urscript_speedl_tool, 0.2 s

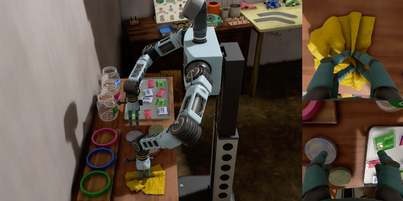R -161 1193 1493, 1 100 9, 3 -9 100, 112, tips 19 -66 131, 19 66 131, -19 66 131, -19 -66 131. L -103 1257 1106, 0 100 -1, -3 1 100, 0, tips 18 5 131, 19 -11 131, -19 -1 127, -19 15 128. Base. Camera 1272, -3 59 81, 100 6 0

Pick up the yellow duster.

speedl(in_tool([0.000, 0.000, 0.000, 0.00, 0.00, 0.00]), a=5) # right
rq_move(0) # right
set_thumb([0.000, 0.000, 0.000]) # right
set_index([0.000, 0.000, 0.000]) # right
set_middle([0.000, 0.000, 0.000]) # right
set_ring([0.000, 0.000, 0.000]) # right
speedl(in_tool([0.002, -0.002, -0.094, 0.00, 0.00, 0.00]), a=5) # left
rq_move(255) # left
set_thumb([0.000, 0.000, 0.000]) # left
set_index([0.000, 0.000, 0.000]) # left
set_middle([0.000, 0.000, 0.000]) # left
set_ring([0.000, 0.000, 0.000]) # left
set_base([0.000, 0.000, 0.00])
